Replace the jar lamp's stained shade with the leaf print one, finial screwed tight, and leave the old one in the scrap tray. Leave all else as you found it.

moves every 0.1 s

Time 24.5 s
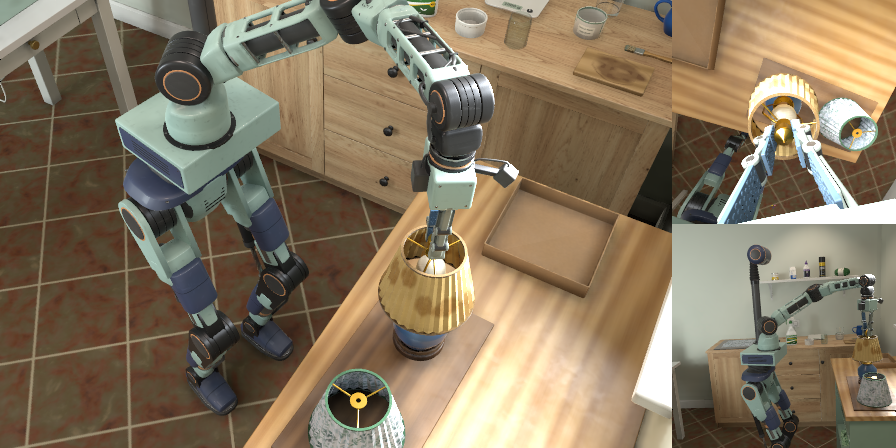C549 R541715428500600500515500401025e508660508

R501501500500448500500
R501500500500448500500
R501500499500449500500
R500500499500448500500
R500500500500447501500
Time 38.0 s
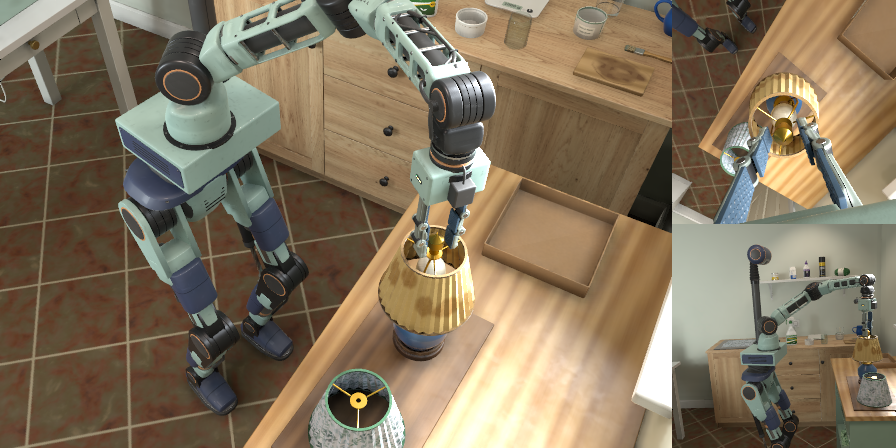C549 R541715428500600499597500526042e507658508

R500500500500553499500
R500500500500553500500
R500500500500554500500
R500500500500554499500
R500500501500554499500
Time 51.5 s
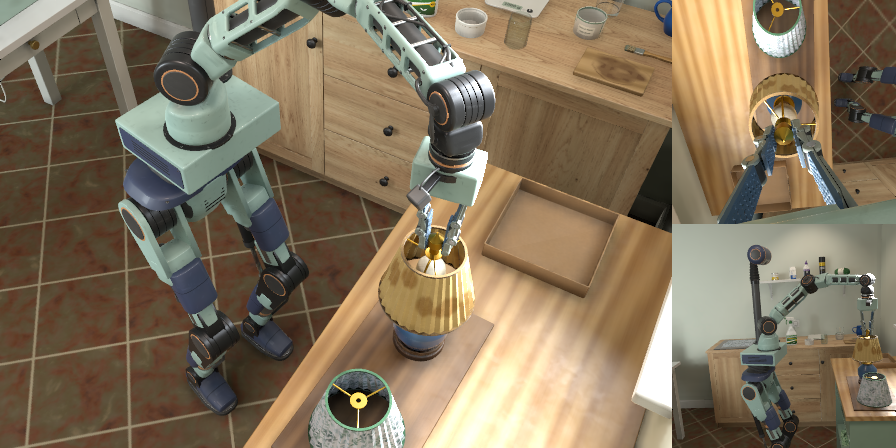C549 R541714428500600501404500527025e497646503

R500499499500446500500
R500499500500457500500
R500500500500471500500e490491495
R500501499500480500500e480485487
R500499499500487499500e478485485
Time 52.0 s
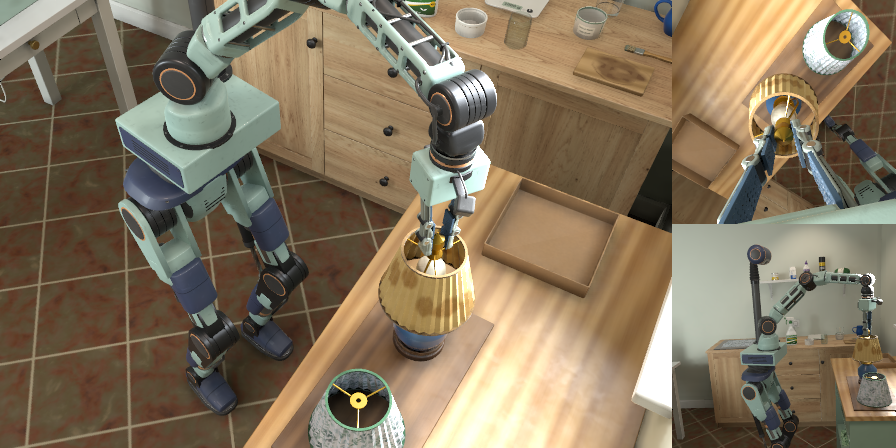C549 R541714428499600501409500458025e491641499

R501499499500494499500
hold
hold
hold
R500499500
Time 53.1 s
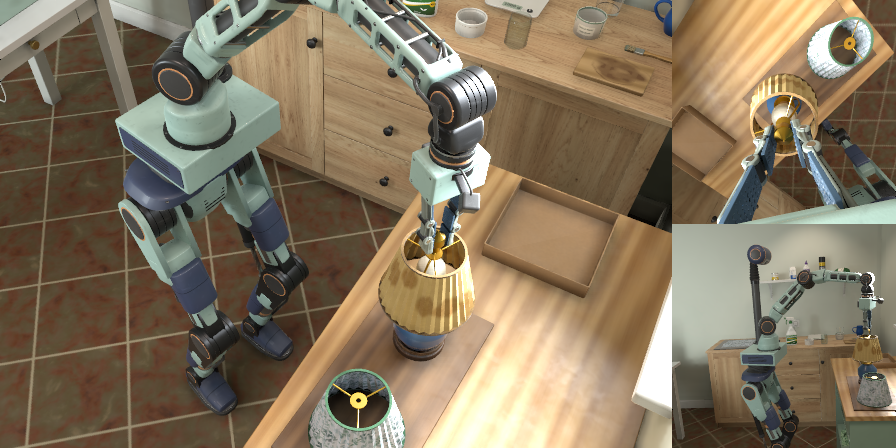C549 R541712428500600501412500453025e488639497

R500484520500507500500e502494522
R500496537500514500500e506493539
R502503547500517500500e505492548
R501504550500518501500e499491546
R501505549500517501500
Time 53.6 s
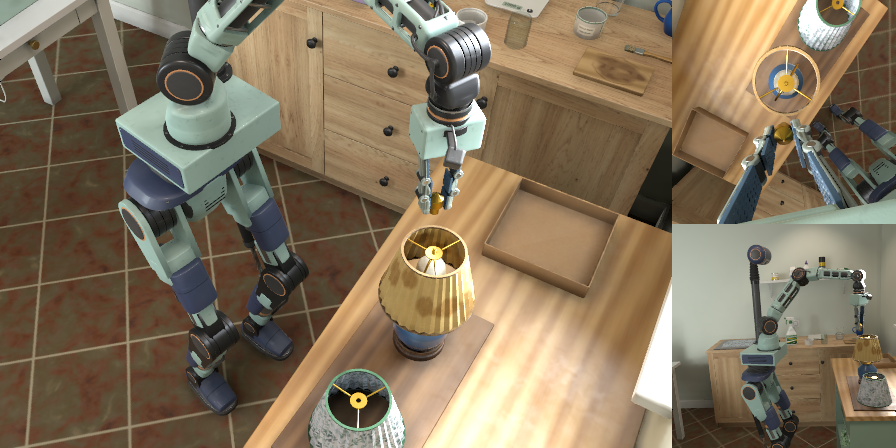C549 R542709447501600500403500476025e488634517

R501507548501517500500
R500509545501518500500
R500512542501518500500
R501517538501517500500
R501522533501517501500
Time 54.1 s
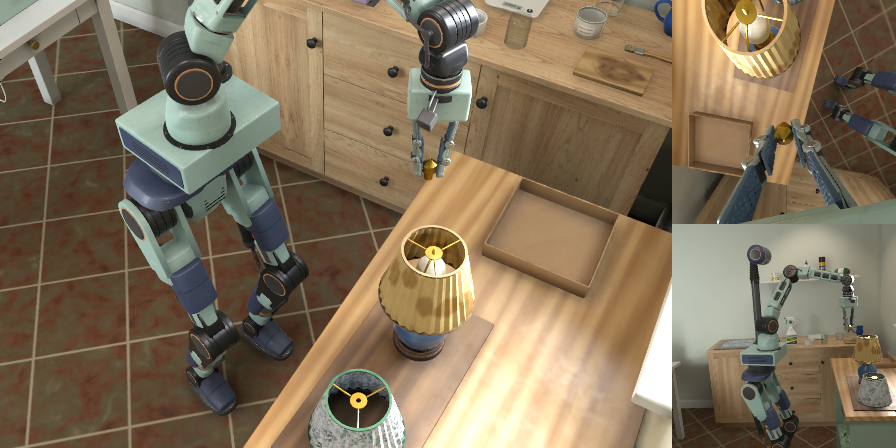C549 R542714469501600500400501506025e482630534

R501530529501518501500
R501537525500518500500
R501544520500517500500
R500548514500516500500
R501551508500516499500
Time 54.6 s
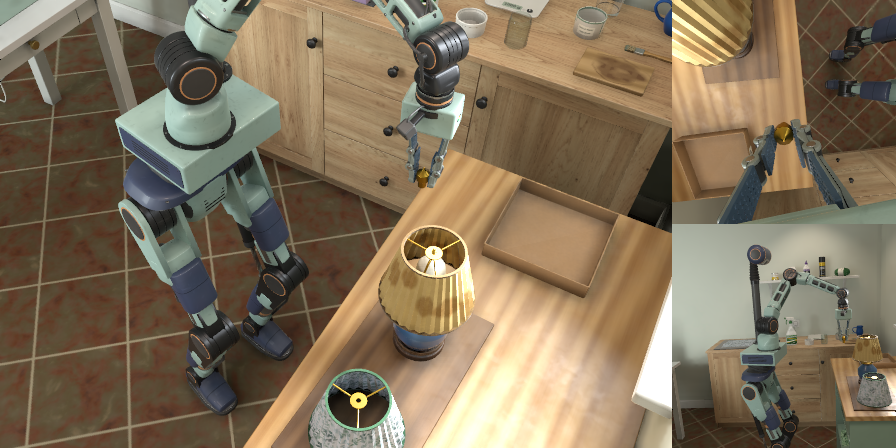C549 R542736484500600500409500542025e486636544

R500553506500516499500
R500552505500515500500
R500551506500515500500
R500551505500515499500
R500548505500514499500
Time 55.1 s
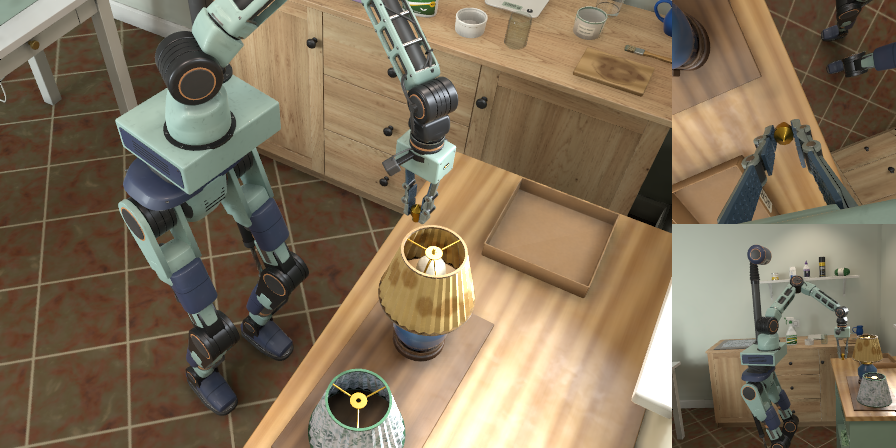C549 R542765487500600500425500567025e498648547

R500541504500512500500
R500530502500509500500
R500522501
R500517501
R500514501
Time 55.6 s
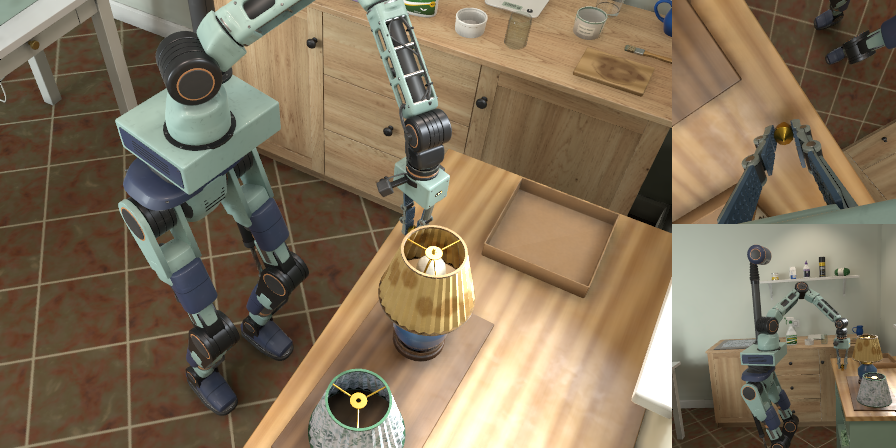C549 R542782488500600500435500576025e505658546

R500512500
R500507500
hold
hold
R500503500500500500524
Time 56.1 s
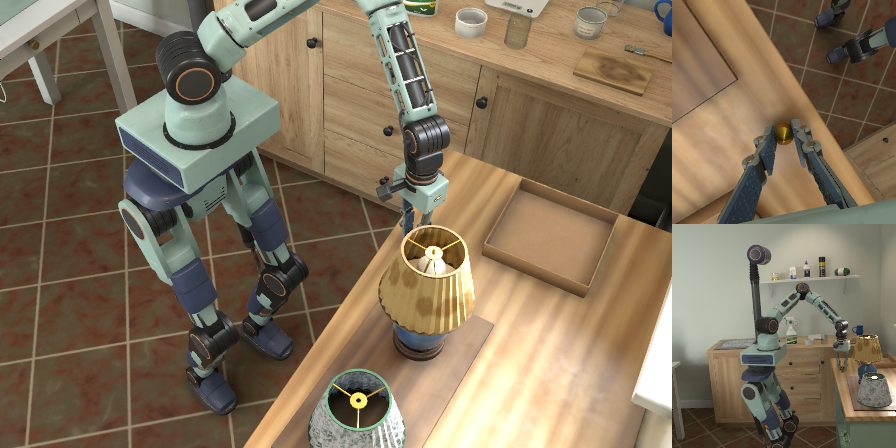C549 R542784488500600500435500576025e506659546

hold
hold
hold
hold
hold
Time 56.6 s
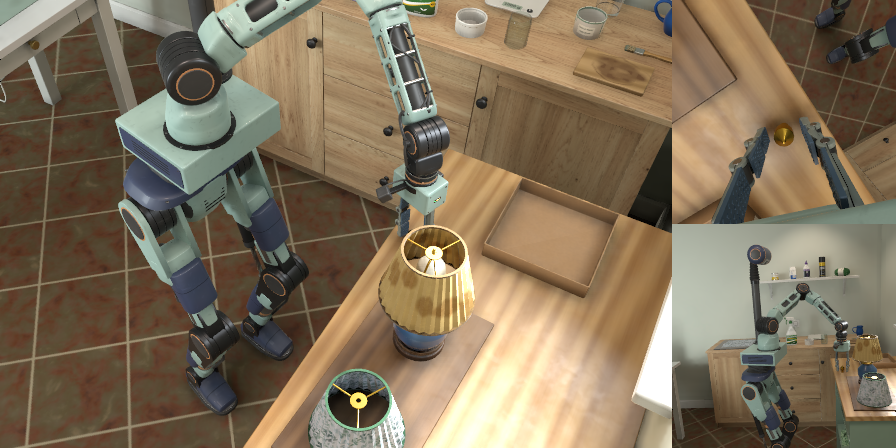C549 R542785488500600500435500576049e506660546

R500494500500500500509
R500483500
R500470500500500500535
R500459500
R500453500500500500540
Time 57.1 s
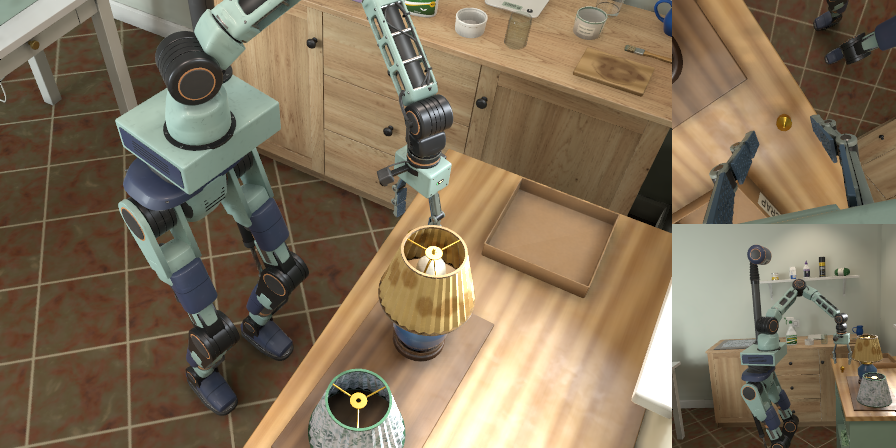C549 R542770488501600500435500576088e501653548

R500453500500500500540
R501460500500500500540
R500472499500500501529
R500484499
R501493500
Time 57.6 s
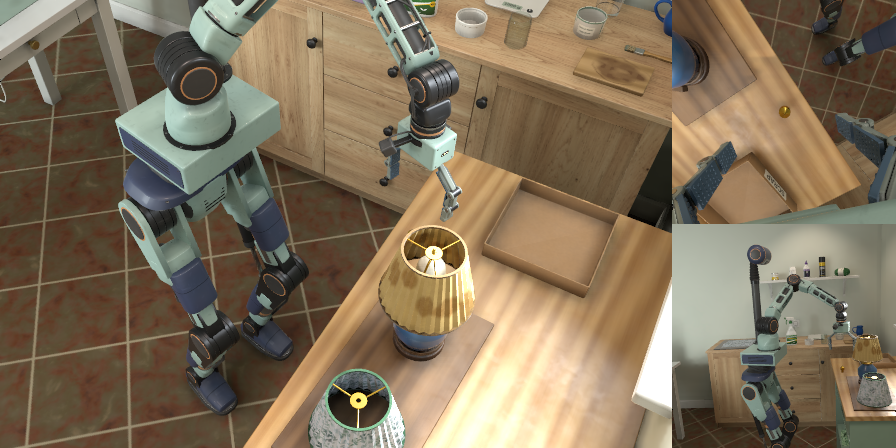C549 R542754488500600500435500576138e494644549

hold
hold
R500501500
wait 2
R500498499
R499494497499500499500
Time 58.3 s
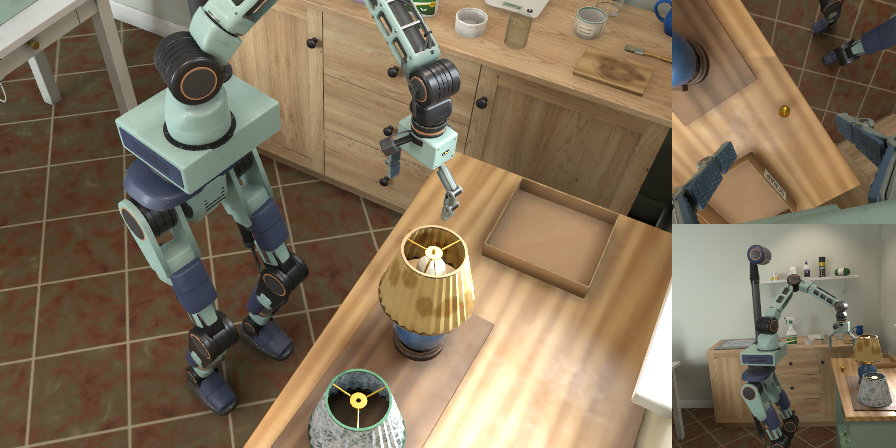C549 R542754488500600500435500576138e494644549

R499487495497499499500
R498481492496499499500e488489501
R497475489495499498500e484485499
R495469486494499498500e481482500
R493464483493498498500e478481500
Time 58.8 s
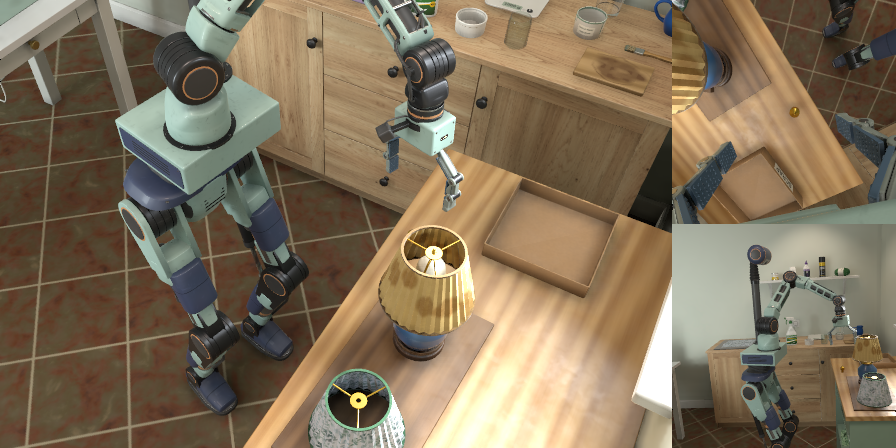C549 R541742483503600492434508575138e486638550

R491460480493498497500e474479498
R487458477492499497500e470478496
R484456474492500497500e466477493
R481456471492500496500e464477489
R477459467492500496500e462478486
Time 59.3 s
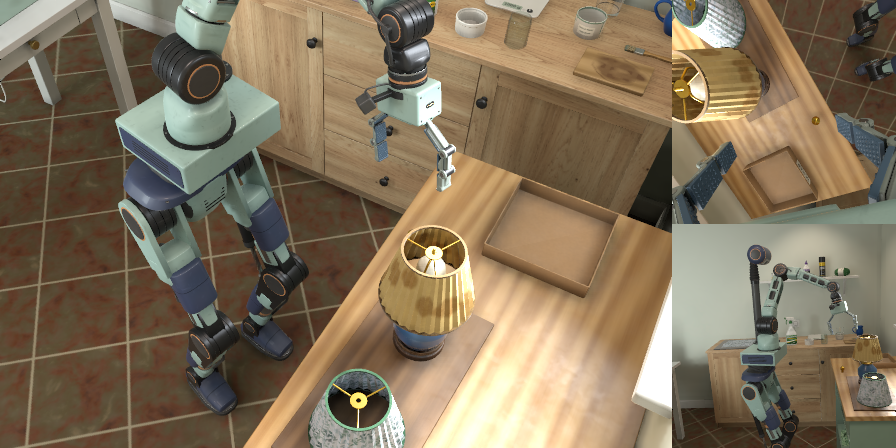C549 R533719470511597478433523571138e469625546

R472463464493500497500e460480481
R469468461494501498500e460482475
R467477460494501499500e461484471
R466487462495499502500e462487467
R468499472495494507500e469492467
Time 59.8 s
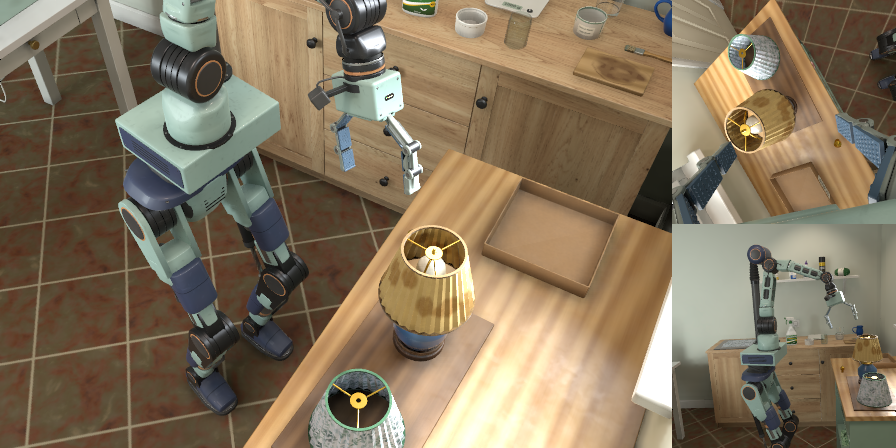C549 R518705451515594468434533568138e446615531

R474506482493490512500e476495471
R481509487491487515500e481498472
R487508488491485515500e486500472
R493507487490485514500e490501472
R499506486489484514500e494502472
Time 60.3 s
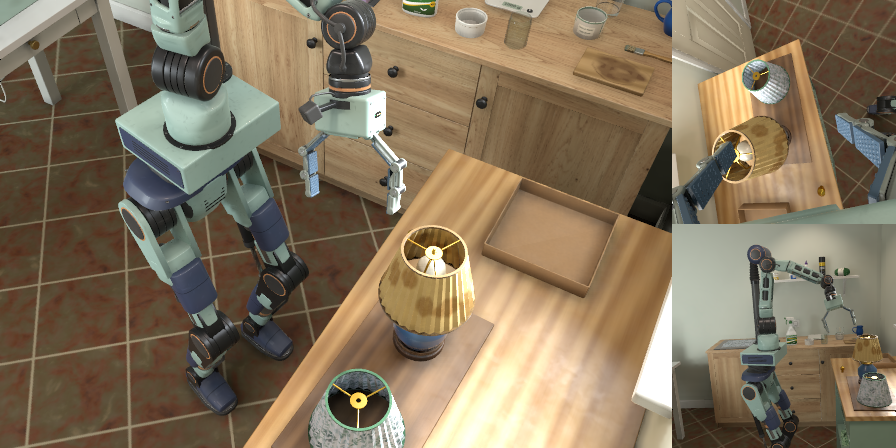C549 R507708440501590456413522543138e436614514

R506505487488483513500e497504472
R512504487487483511500e500505473
R517503488488483509500e503505474
R522503490488483507500e505506476
R525502493488484505500e507507478
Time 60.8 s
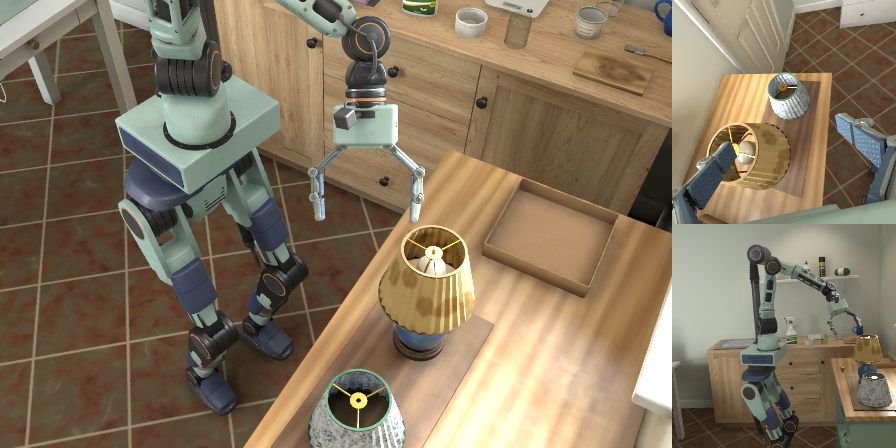C549 R514711434502578437401510508138e437617499

R528501496489485504500e508507480
R529501499490485503500e510507482
R528502501490486503500e510507484
R527501503491487502500e510507487
R525501505493489500500e508506489
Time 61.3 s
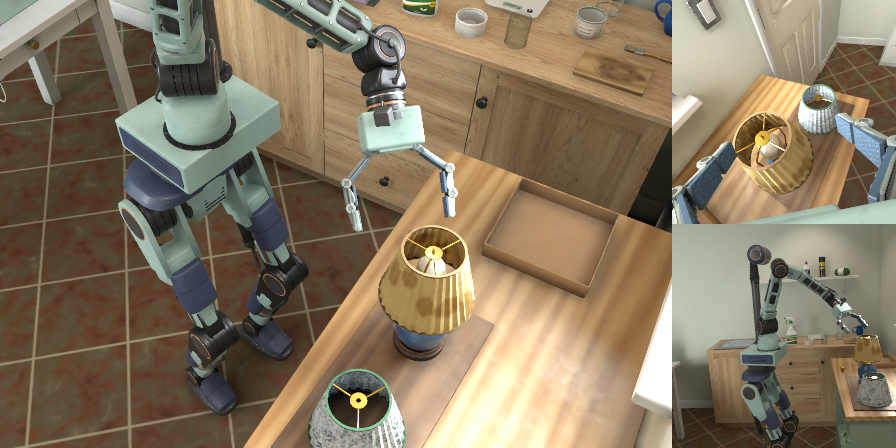C549 R530712433517565426402502480138e442621489

R521501506494491500500e507505491
R517501505495492500500e506504493
R513501504497494500500
R509500503498496500500
R504500502
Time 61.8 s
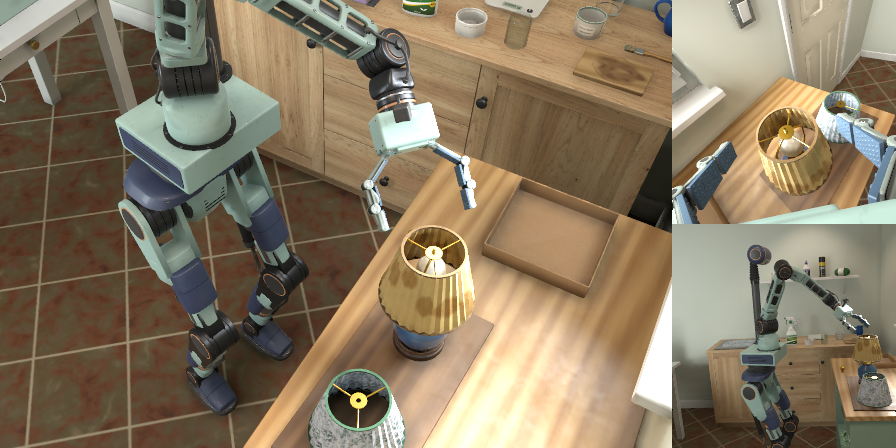C549 R538712436526559424405500468138e446623486

hold
R500500500
hold
hold
R502507494
R503515488
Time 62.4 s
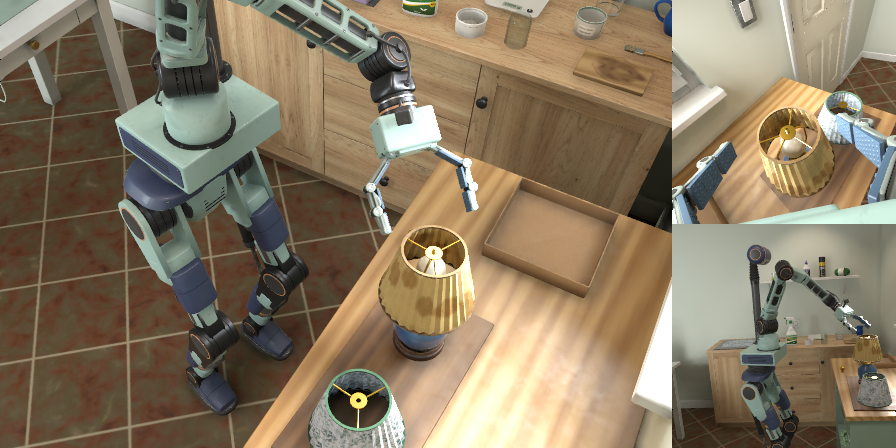C549 R539714434526559424406500467138e447624484

R504520484
R504520484
R504517487
R503513490
R501507494e501506491
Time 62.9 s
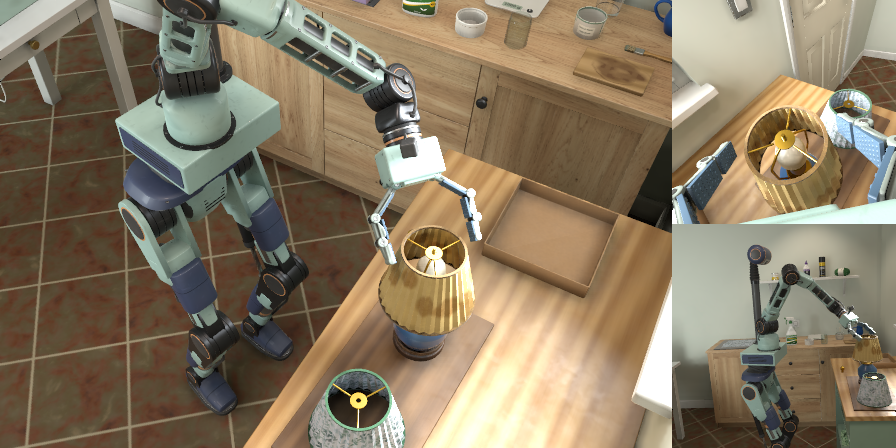C549 R541723427526559424406500467138e451630476

hold
hold
R500500501500500500475
hold
hold
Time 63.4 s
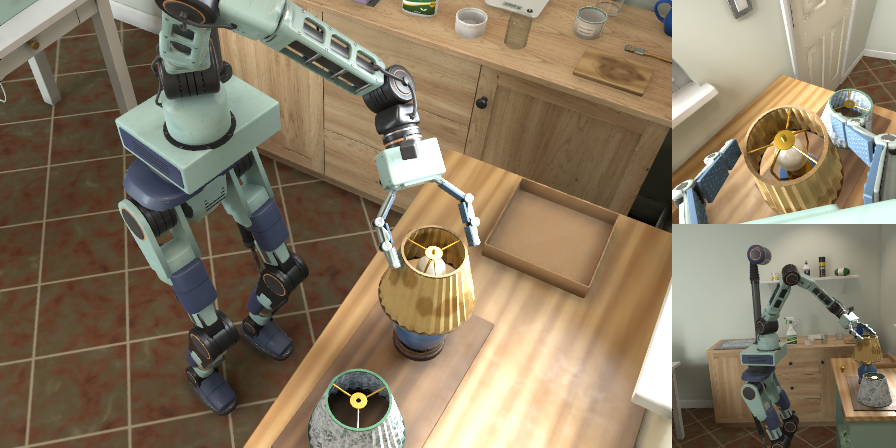C549 R541723427527559424406500467122e451631474

hold
hold
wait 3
R500490500
R500479500
R500470500
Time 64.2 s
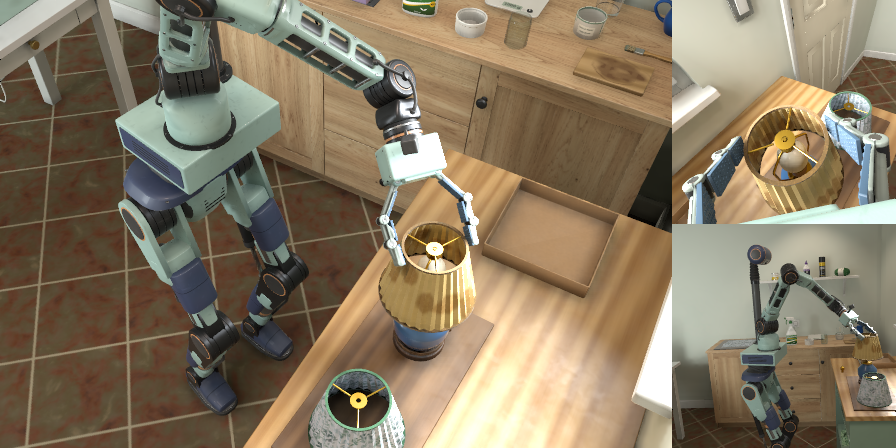C549 R541719427527559424406500467116e449629477

R500466500e487487517
R501458501e485486520
R501453502e486486524
R505451504e489488522
R508456506e494492517
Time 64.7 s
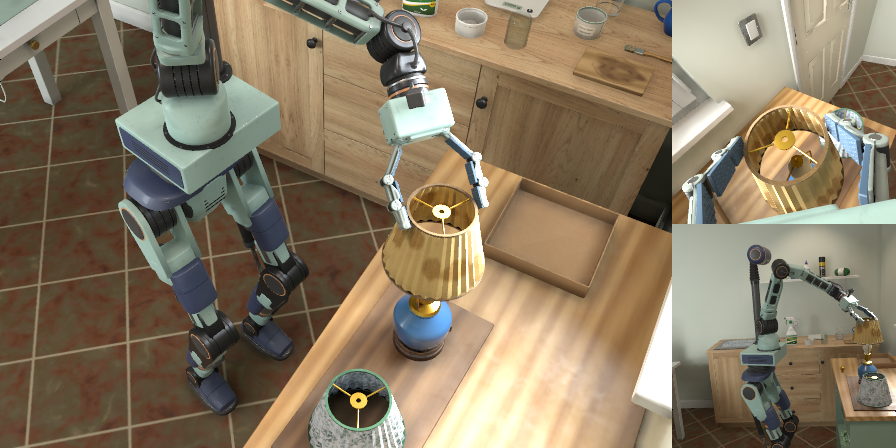C549 R542696428527559424406500467116e442622488

R507466505e497495511
R505477504
R503489502
hold
hold
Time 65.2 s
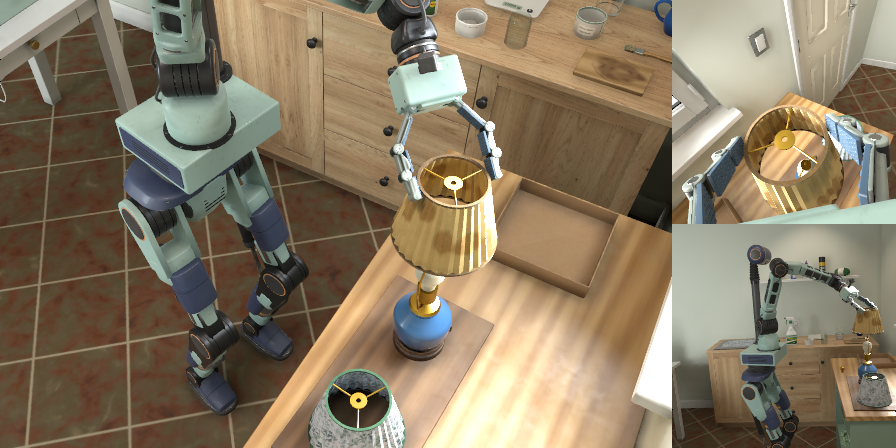C549 R545685430526559424406500467116e442620492

hold
R509500507500496500500
R519500515500491500500
R528500523500486500500
R535501529500483499500e503503493
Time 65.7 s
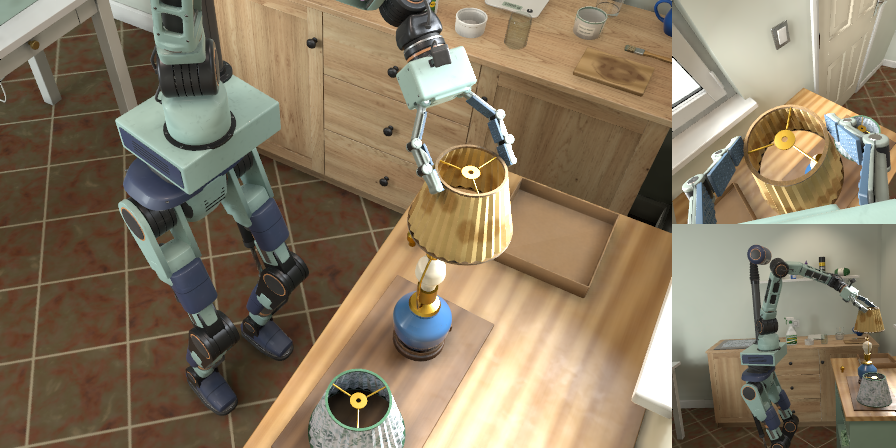C549 R554685437538559429412500453116e442620491

R539504532500482499500e507506488
R540509532500482500500e510508485
R539513532500481500500e512510484
R536516530500482499500e513511483
R535520529500482499500
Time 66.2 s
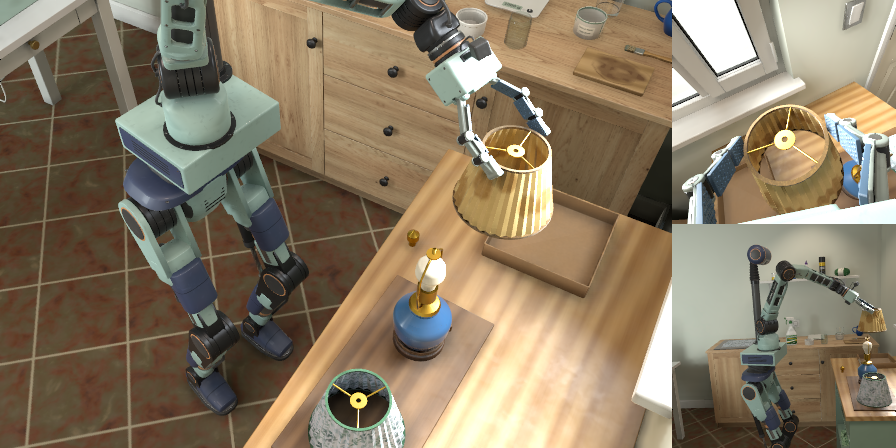C549 R573691453558559443430500428116e448625483

R534524528500482500500
R535527529500481500500
R536529529500481500500e522522477
R535529528500482500500e524525476
R535530528500482500500e526527479
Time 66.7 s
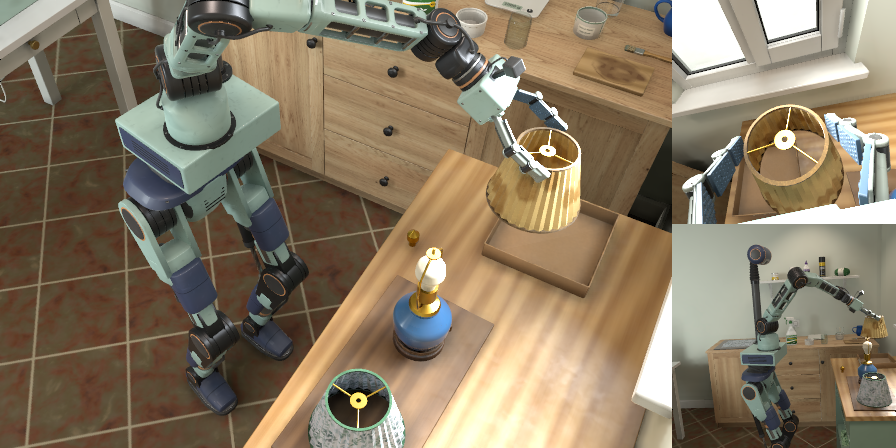C549 R594707471574559469462499408116e460635472

R535530529500482499500e526528482
R533531528501482499500e526530484
R530531524500482500500e523530485
R527531521500482500500e522530487
R524536518500488500500e524531490
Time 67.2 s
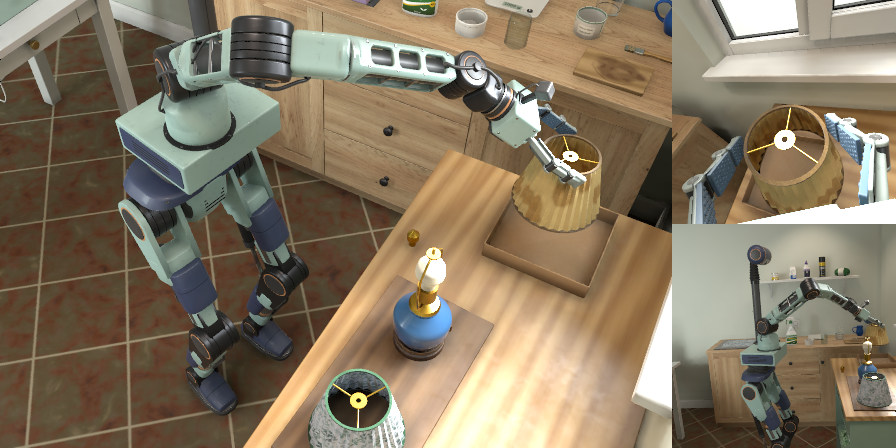C549 R611724485581559495494500400116e474651464

R521542517500494499500e527534492
R515546512e524537492
R509547507e519538491
R505539502e513532492
R502525501e507522494
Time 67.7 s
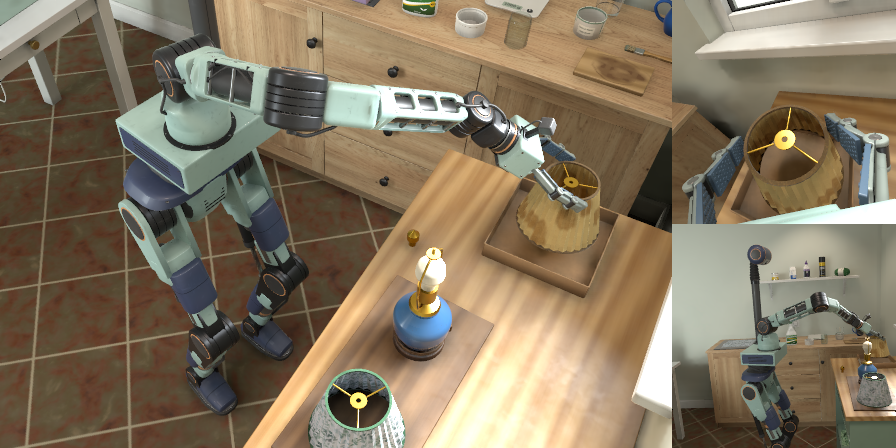C549 R617747490581558497497500400116e485670460

R500513501e503511497
Re502503500
hold
R500499500500500501500
hold
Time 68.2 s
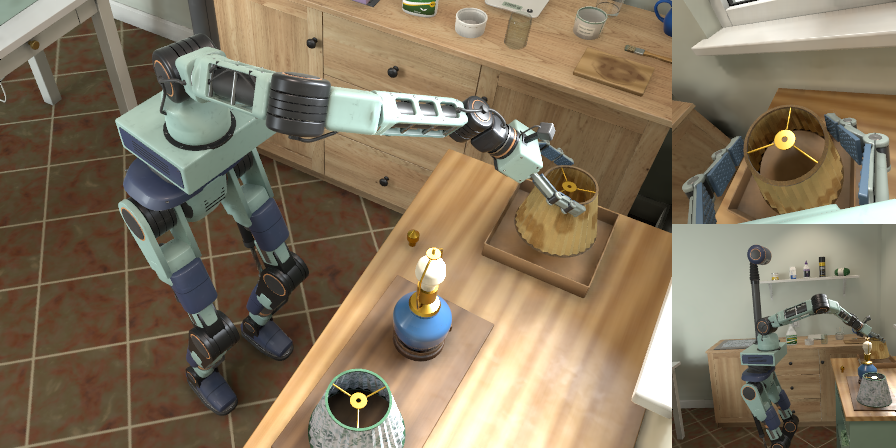C549 R617749491581559497497500400116e487672460

hold
R499510500
R499520500
R499526500e502525491
R499525499
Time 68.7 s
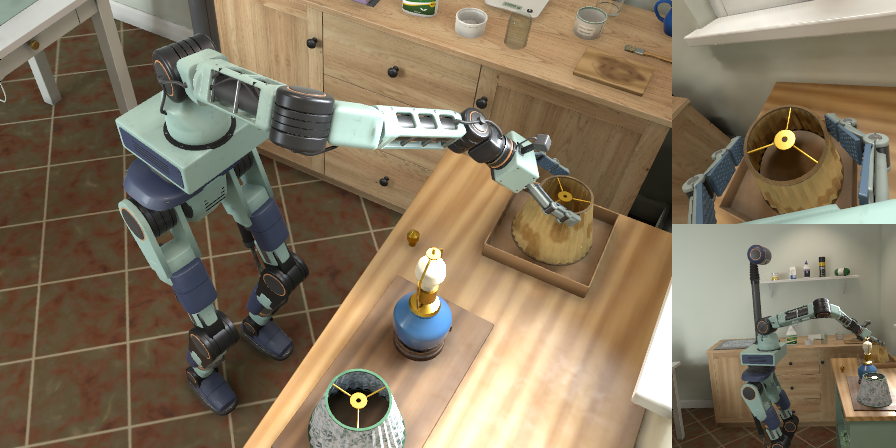C549 R617757491581559497497500400116e488678458

R499520499
R499514500
R499507500
hold
R500504501
R500504501
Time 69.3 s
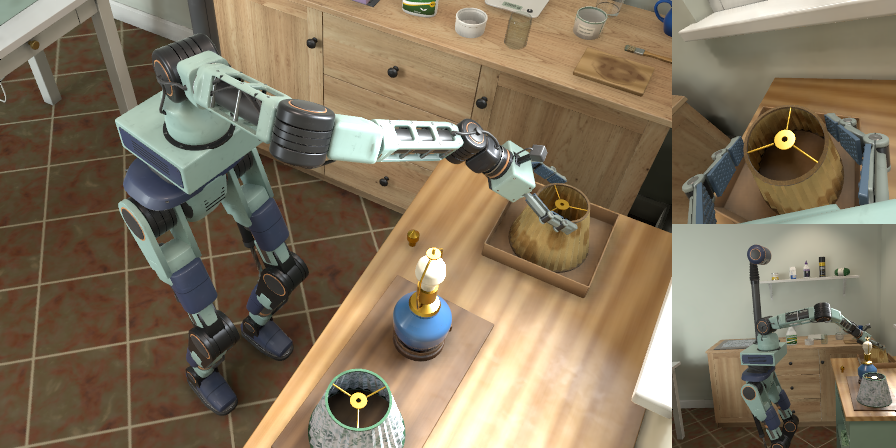C549 R617761490581558498497501400116e488684457

R500504501499500501522
hold
hold
hold
hold
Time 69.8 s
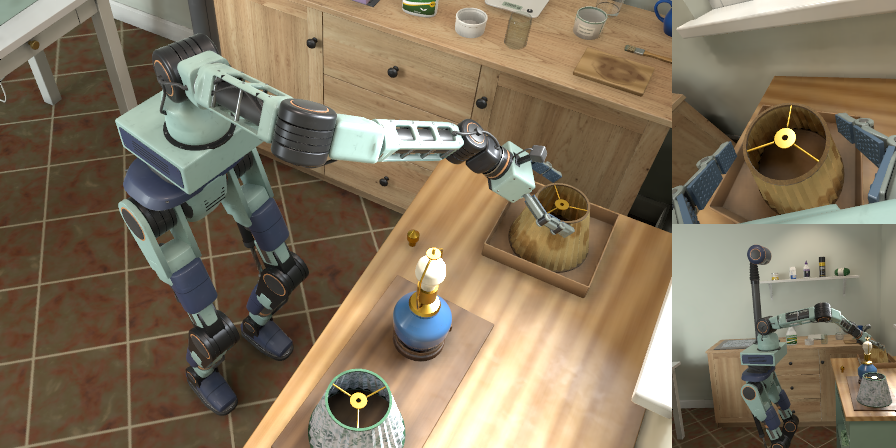C549 R617762491581559497497500400138e488684457

hold
hold
hold
R494490500
R487479500
R478469500
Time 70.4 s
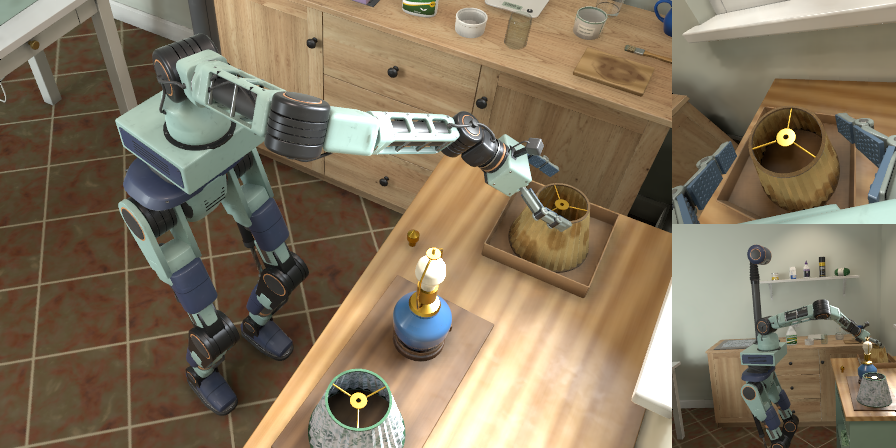C549 R613756490581559497497500400138e486680456

R471466500e473470492
R462473498501502501500
R455484494501504502500
R452495492500504503500
R450503491500504504500
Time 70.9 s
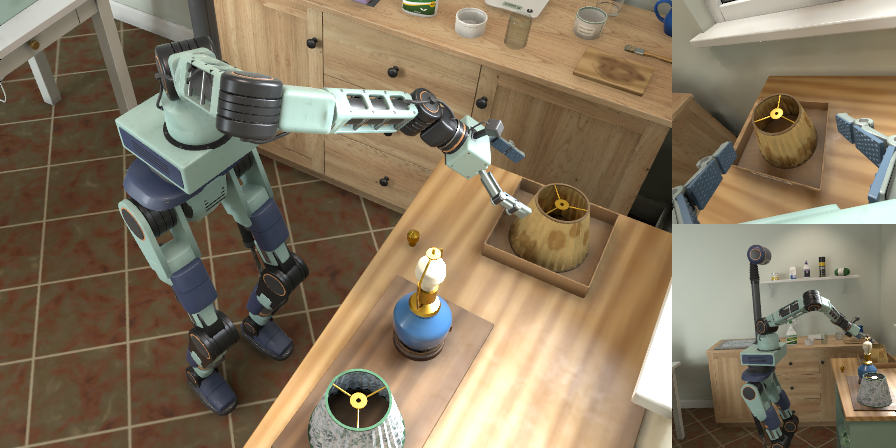C549 R590746488579561493491500400138e469666451

R450507490501505504500e467490490
R450507490501505504500e466492491
R449507489501505504500e465490494
R450506487501505504500e464488496
R451506483500505504500e462488498
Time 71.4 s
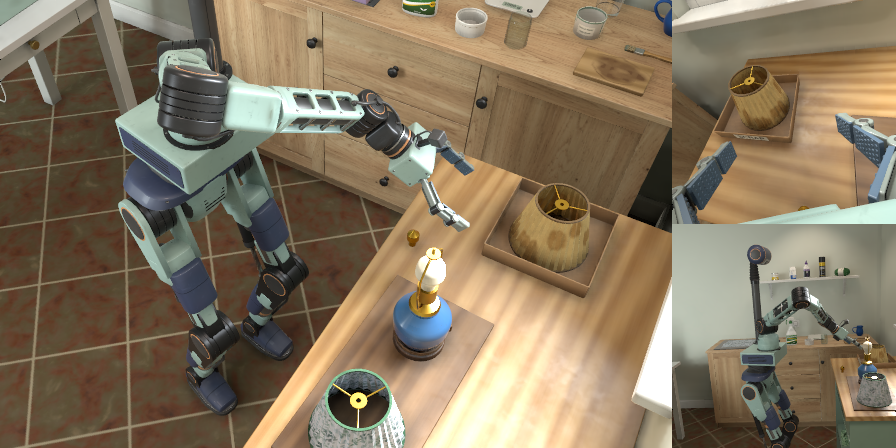C549 R562750481574566487482500402138e450660447

R453505480500505504500e460488500
R454504477501504503500e456490501
R456503473500503501500
R458502468500503500500
R460502466500503501500
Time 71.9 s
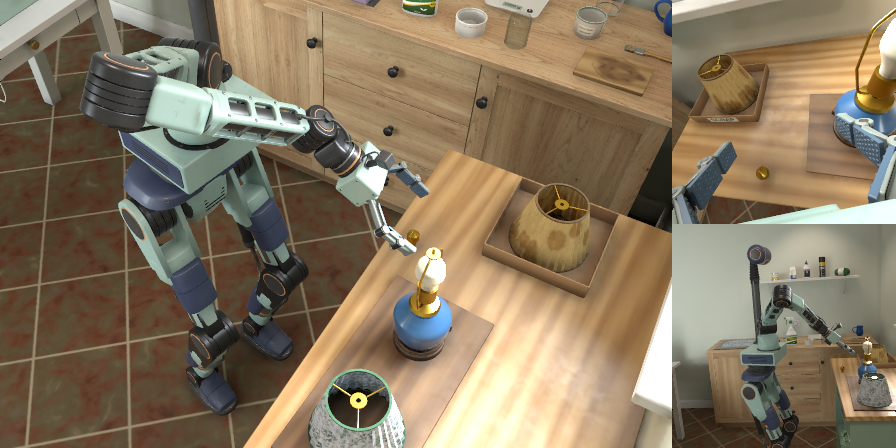C549 R538751466571568482475500403138e424656447

R463501464500502501500
R464501462500502500500
R467500460500503500500
R470500458500504500500
R474500455499507499500
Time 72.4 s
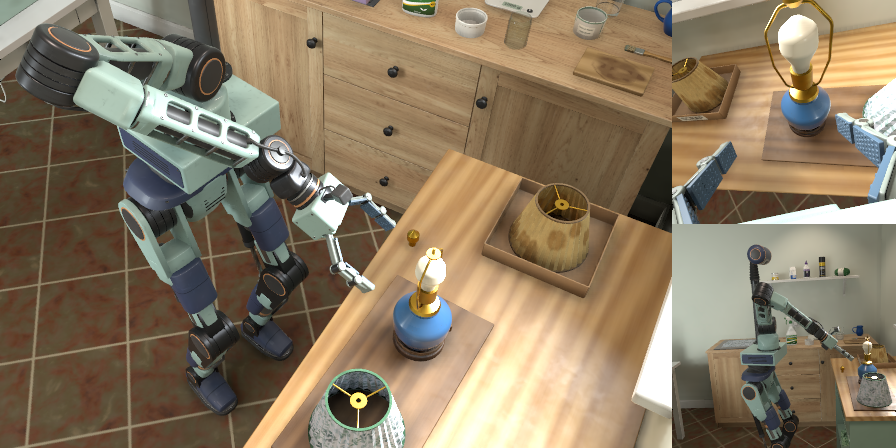C549 R520751445570568478470500405138e402652456

R476499452498511498500
R480499452498513498500
R483499451497514497500e482519497
R486499449497515497500e485523493
R487499449498515497500e490521492
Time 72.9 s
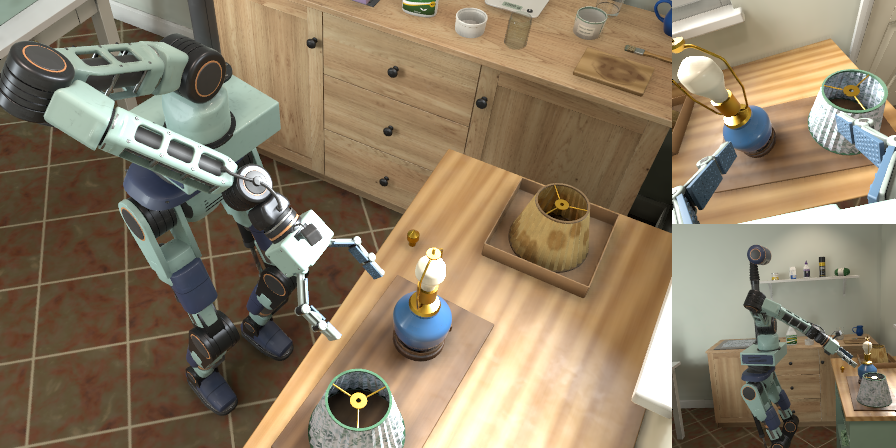C549 R511751418566563458447499415138e391659456

R489498449498514496500e494519492
R489498449497514496500e496519491
R489499452497514497500e499518491
R489499455497513497500e500518491
R492499466498510498500e500513493
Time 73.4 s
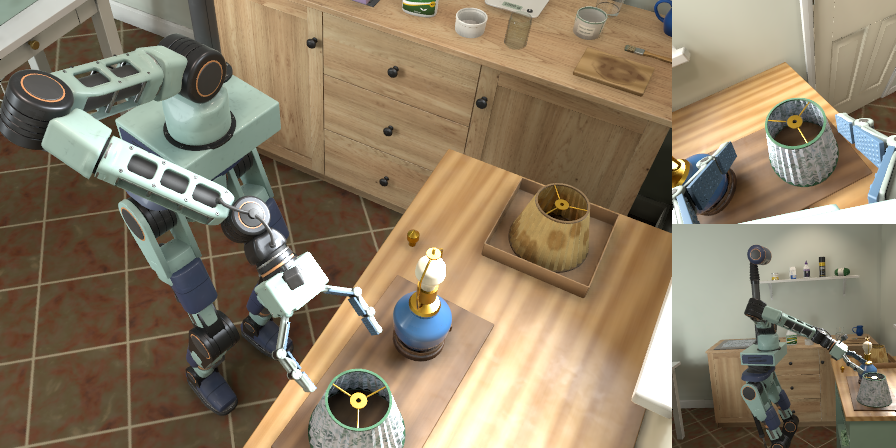C549 R505750392557557441428500431138e389669452

R495499477499507498500
R498499488
R499499496499501500500
hold
hold
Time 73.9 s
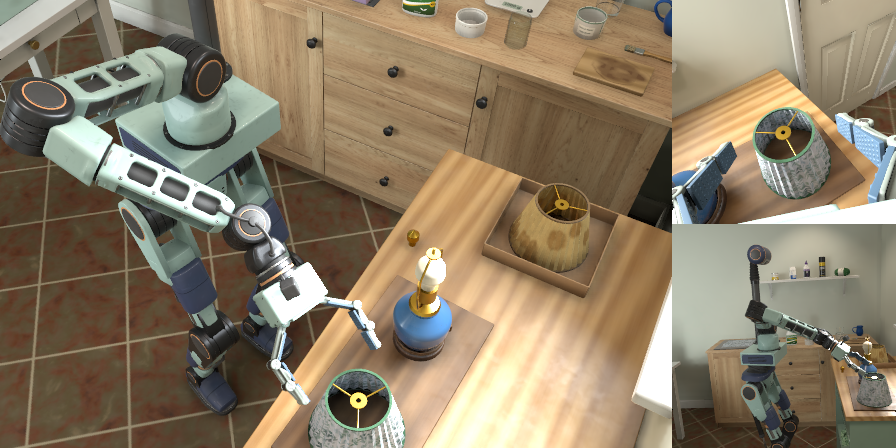C549 R504750387555556438425500434138e390671450

hold
hold
R505507496
R510514492
R513518489
R512519489
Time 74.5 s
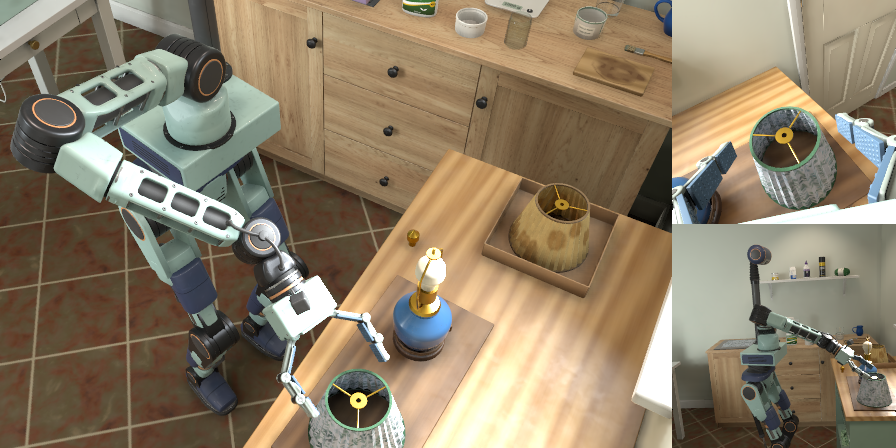C549 R509756384555556438425500434138e393676446

R511517491
R508513493
R504506496
hold
R500500500
R500500500500500500475
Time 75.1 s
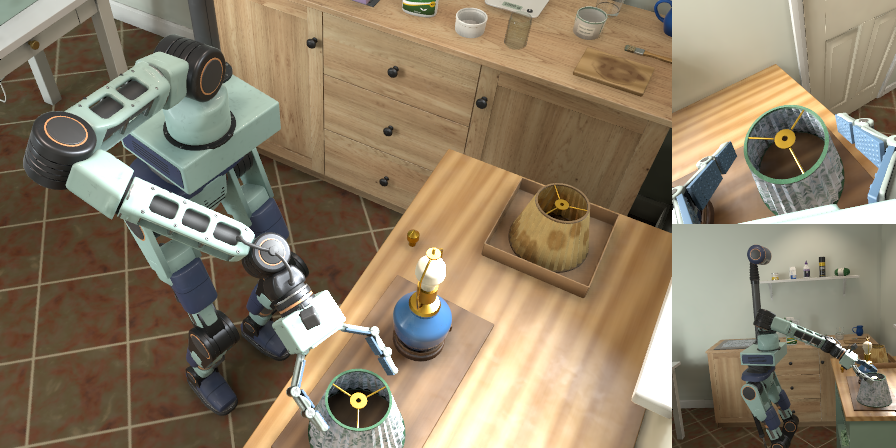C549 R512760381555556438425500434138e397682443

hold
hold
hold
hold
hold
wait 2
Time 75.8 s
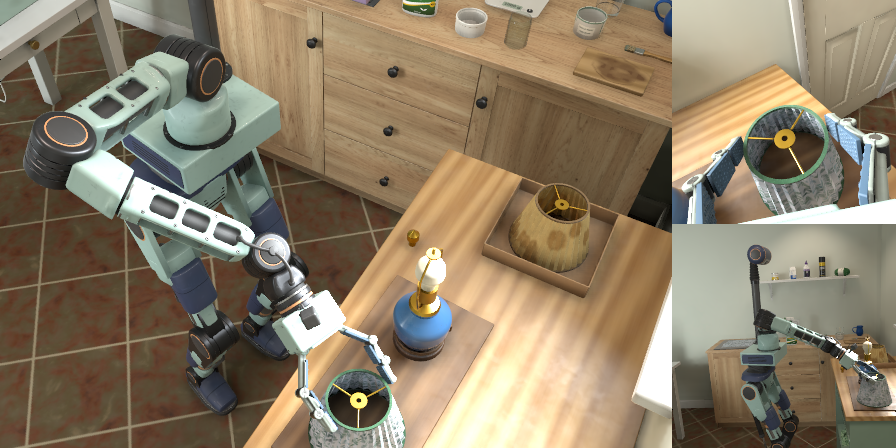C549 R512760381555556438425500434116e397681443

R500488500
R500474501
R502463503500502500500e504467510
R504456505500504500500e507463512
R505450507500505500500e511457516
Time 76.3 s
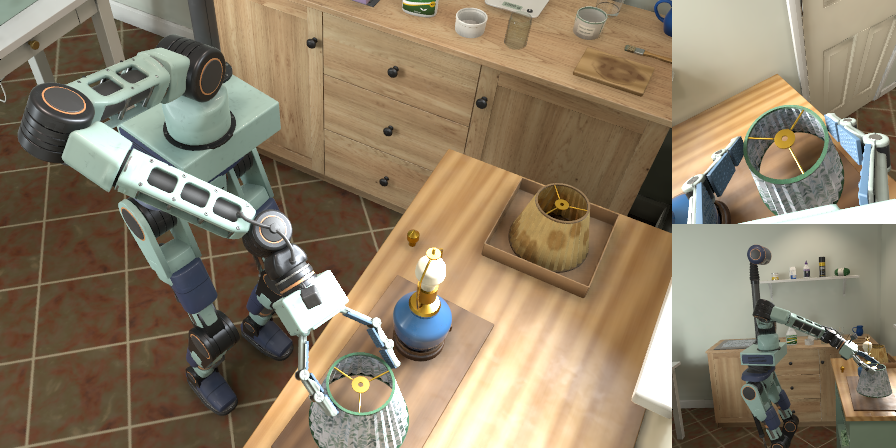C549 R512748382554556437424500435116e399668447

R506448509500506500500e514455520
R506448509500507500500e515456523
R506447508500507500500e516457526
R506447508500506500500e515460528
R506447509500506500500e514464529
